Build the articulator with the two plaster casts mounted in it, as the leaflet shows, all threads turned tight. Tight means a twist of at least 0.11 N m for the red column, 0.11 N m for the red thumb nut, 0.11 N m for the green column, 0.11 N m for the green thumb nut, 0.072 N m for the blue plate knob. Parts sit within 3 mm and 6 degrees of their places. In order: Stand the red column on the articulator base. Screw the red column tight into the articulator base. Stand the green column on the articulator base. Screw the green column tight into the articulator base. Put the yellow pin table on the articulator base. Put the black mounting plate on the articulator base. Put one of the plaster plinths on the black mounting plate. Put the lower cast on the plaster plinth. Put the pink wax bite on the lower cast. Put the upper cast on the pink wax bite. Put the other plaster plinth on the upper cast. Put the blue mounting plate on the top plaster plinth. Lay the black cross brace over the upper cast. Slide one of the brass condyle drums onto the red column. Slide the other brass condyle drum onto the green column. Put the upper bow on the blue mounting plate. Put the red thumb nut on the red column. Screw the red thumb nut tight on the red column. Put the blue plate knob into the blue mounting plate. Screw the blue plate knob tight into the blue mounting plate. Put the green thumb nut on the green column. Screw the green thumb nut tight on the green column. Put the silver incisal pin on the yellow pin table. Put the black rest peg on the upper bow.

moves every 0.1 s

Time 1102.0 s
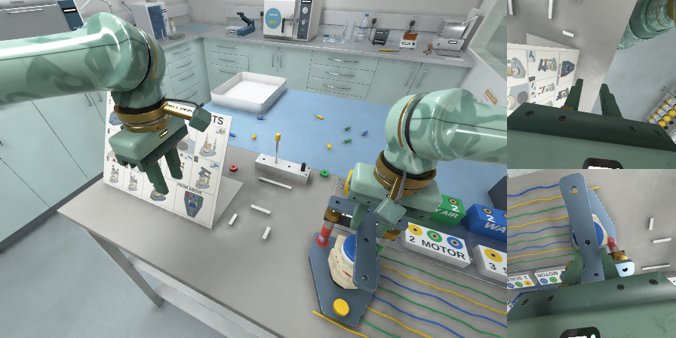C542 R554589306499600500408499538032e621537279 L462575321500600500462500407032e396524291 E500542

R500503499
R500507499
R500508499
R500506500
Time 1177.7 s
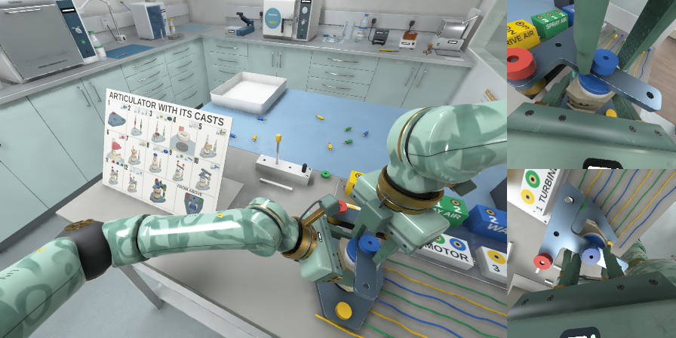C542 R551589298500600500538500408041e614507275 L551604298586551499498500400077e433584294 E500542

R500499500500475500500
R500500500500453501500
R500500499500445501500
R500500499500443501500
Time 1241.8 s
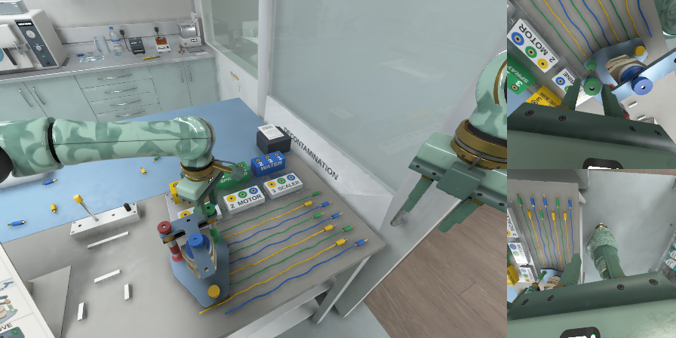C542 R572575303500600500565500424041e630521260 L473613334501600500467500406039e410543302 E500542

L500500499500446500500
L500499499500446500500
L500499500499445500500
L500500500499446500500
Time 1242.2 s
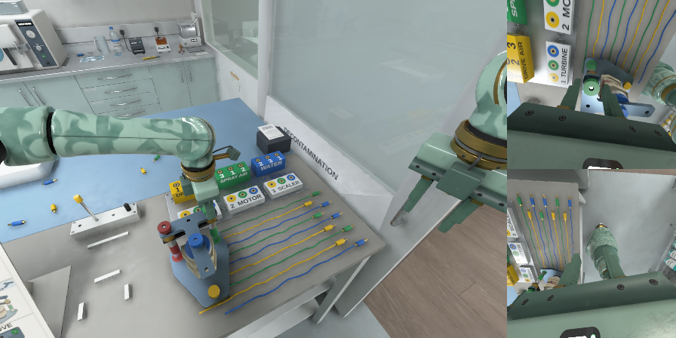C542 R572575303500600499565500424041e631521260 L473613334500600500548500412039e412537303 E500542

L500500500500447500500
L500499499500446500500
L500499499500445500500
L500499500500446500500e508482500
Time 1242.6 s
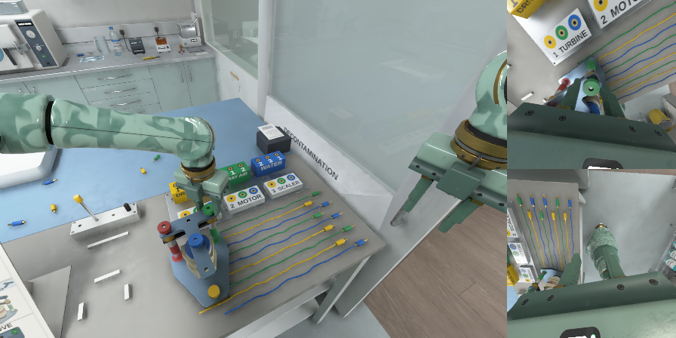C542 R572575303500600499565500424041e631521260 L473613334500600500597500476039e413532303 E500542

L500499500500451500500
L500499500500469500500
hold
hold
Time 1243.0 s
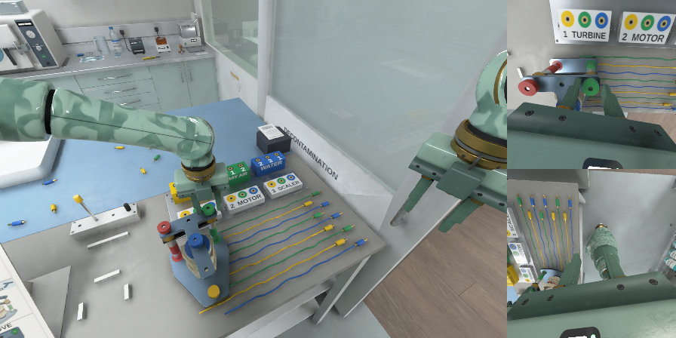C542 R572575303500600500565500424041e630521260 L473612334500600500597500524039e416527303 E500542

hold
L500500499500500500484
hold
hold
hold
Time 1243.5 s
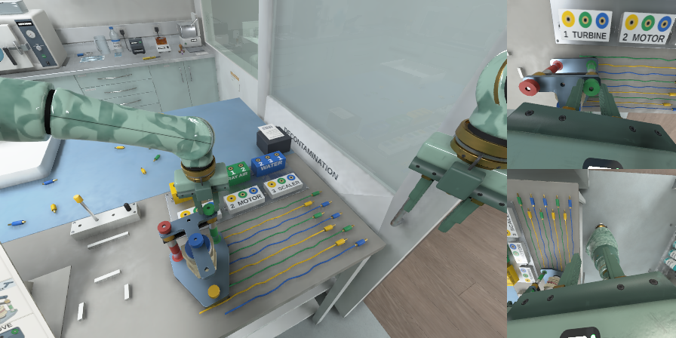C542 R572575303500600500565500424041e631521260 L473613334500600500597500524029e416527303 E500542

L501500500500513500492
L501500500500535500500
L500500499500549500500
L500500499500553500500
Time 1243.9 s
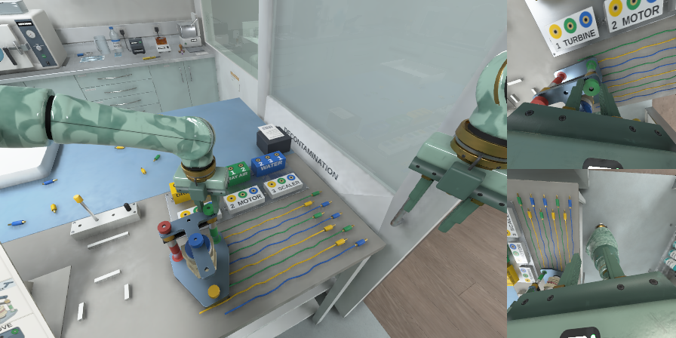C542 R572575303500600499565500424041e631521260 L473612334500600500598500479029e414530303 E500542

L500500499500554500500
L500500499500555500500
L500500500500555499500
L500500500500554499500
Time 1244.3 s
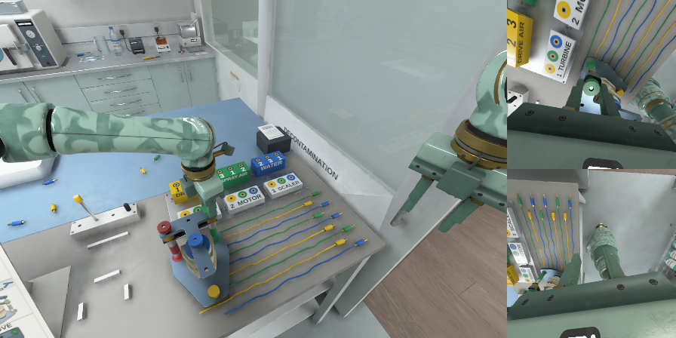C542 R572575303500600499565500424041e630521260 L473612334500600500550500413029e411537303 E500542

L500500499500553500500
L500500500500554500500
L499500500500554500500
L499500500501554500500
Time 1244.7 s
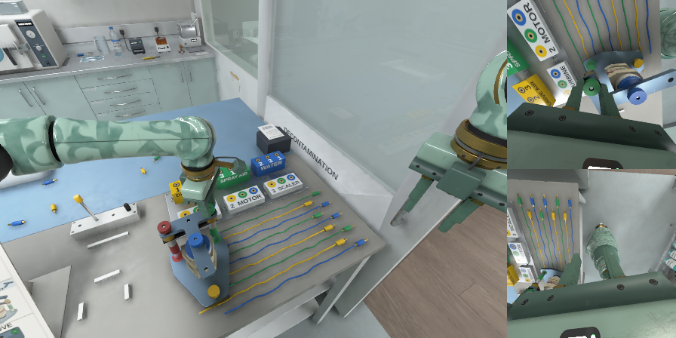C542 R572575303500600500565500424041e630521260 L473612334500600499470499404029e410543302 E500542

L499500500501554500500
L500500500500553500500
L500500500500554500500
L500500500501554499500
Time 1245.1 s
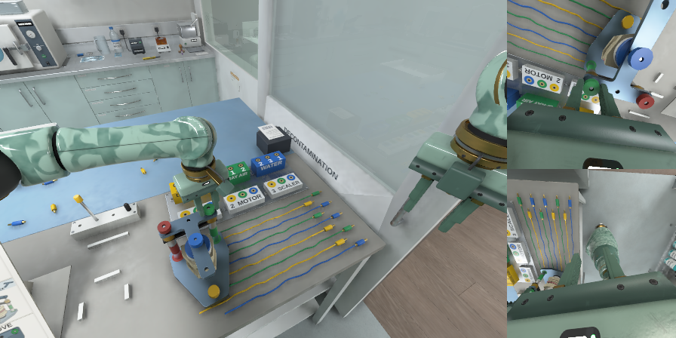C542 R572575303500600500565500424041e631521260 L473612334500600499410499456029e410549302 E500542

L500500500500555499500e498509498
L500500500500554499500
L500500500500554499500
L500501500501554499500
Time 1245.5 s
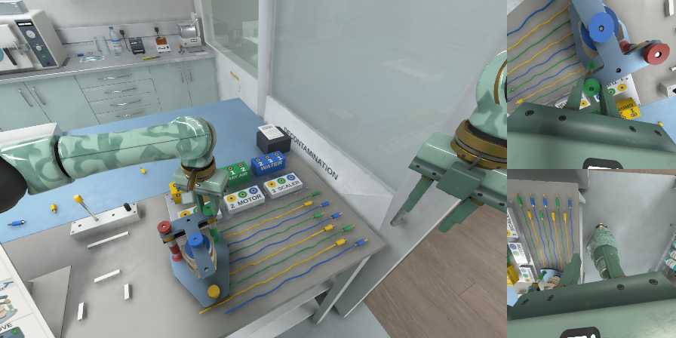C542 R572575303500600500565500424041e630521260 L473612334500600499407500538029e409553301 E500542

L500501500501554499500
L500501500500553499500
L500501500500555500500
L501501499500555500500
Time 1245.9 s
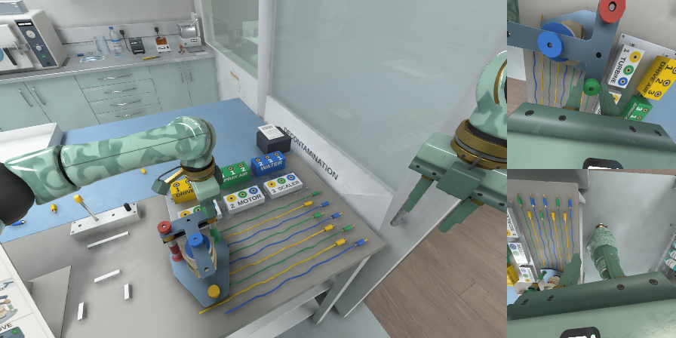C542 R572575303500600500565500424041e630521260 L472612334500600500465500594029e409558300 E500542

L501501499500542500500
L501501499500520499500
hold
hold
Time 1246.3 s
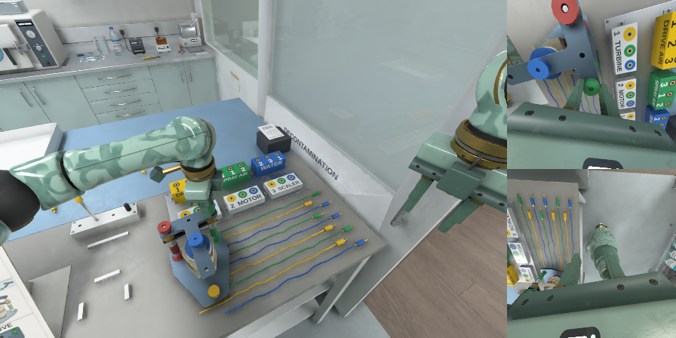C542 R572575303500600500565500424041e631521260 L473612334500600500503500600029e410561299 E500542

L500501499500500500510
hold
hold
hold
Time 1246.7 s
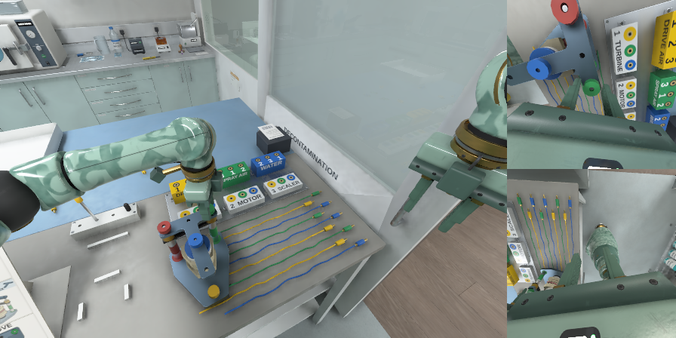C542 R572575303500600499565500424041e630521260 L472613334500600500503500600039e410561299 E500542

L500499500500496500500
L500499500500476500500
L501499500500456500500
L501499499500447500500
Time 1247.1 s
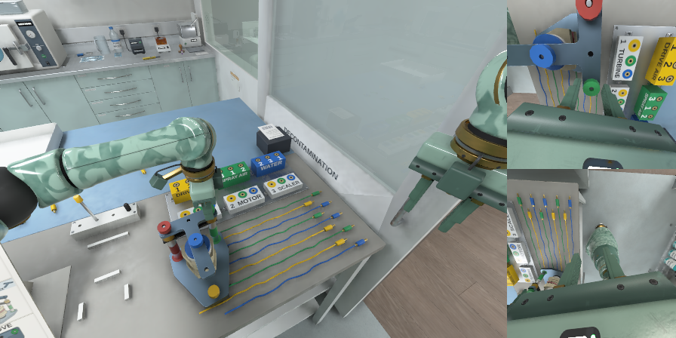C542 R572575303500600500565500424041e631521260 L473613334500600500468500595039e409559300 E500542

L500499499500446500500
L499500500499446500500
L499500500499446500500
L500499500500445501500
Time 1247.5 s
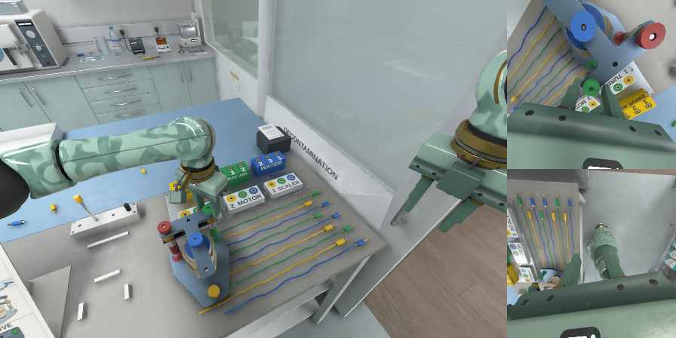C542 R572575303500600500565500424041e631521260 L473613334500600499409501541039e409554301 E500542

L501499500500446501500
L501499499500446500500
L500499499500446500500
L499499500500446500500
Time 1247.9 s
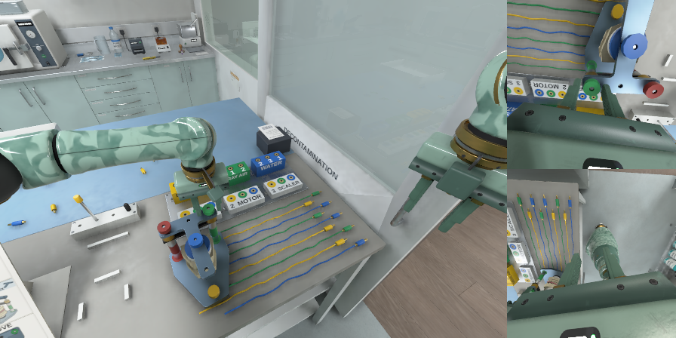C542 R572575303500600499565500424041e630521260 L473613334500600500408500461039e409549302 E500542

L500500500500446500500
L500499500500445500500
L500499499500446500500
L500500499499446500500e503485502
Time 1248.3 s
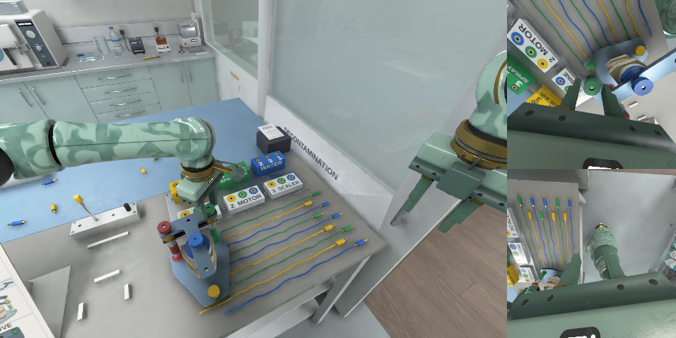C542 R572575303500600499565500424041e630521260 L473613334500600500467500406039e410544302 E500542

L500500500499445500500
L500499500500446500500
L500498500500446500500
L500499500500446500500
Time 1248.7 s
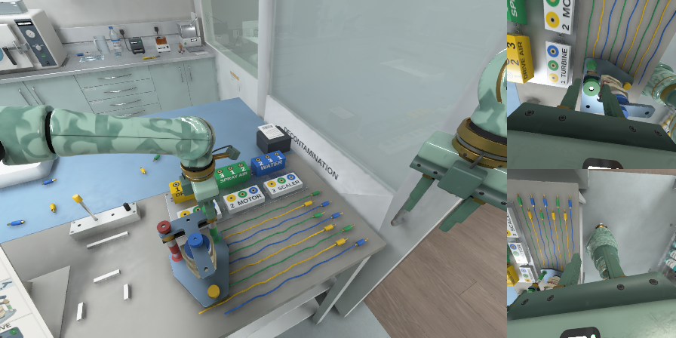C542 R572574303500600500565500424041e630521260 L473612334500600500547500412039e411537303 E500542

L500500500500446500500
L500500500500446500500
L500499499499447500500
L500499499499447500500
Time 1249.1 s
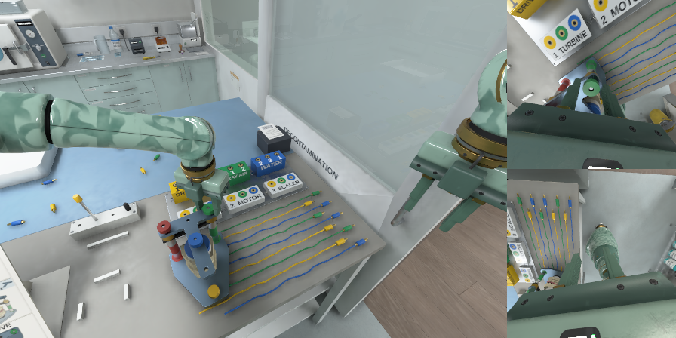C542 R572574303500600499565500424041e630521260 L473612334500600500597500475039e413531303 E500542

L500499500500450500500
L500499500500469500500
hold
hold
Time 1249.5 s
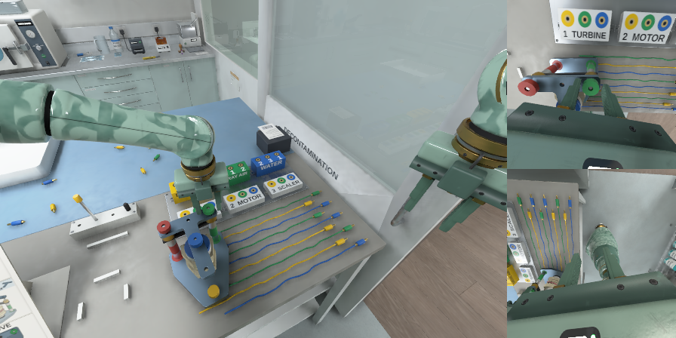C542 R572574303500600499565500424041e630521260 L473612334500600499597500524039e415527303 E500542

hold
L500500499500500500484
hold
hold
